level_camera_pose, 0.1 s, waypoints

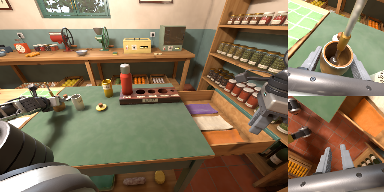R 335 258 214, 2 100 -1, 59 0 80, 22. L -518 382 505, -25 50 83, 96 0 29, 64. Base. Head 35 34. Camera 1239, 0 57 82, 100 0 0
R584565304502600499559500580022 L371596376475550583596500529064 B500500500 E500500

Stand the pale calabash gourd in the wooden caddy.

R584564303501600499560500580022 L371593376476550583596500528059 E499500
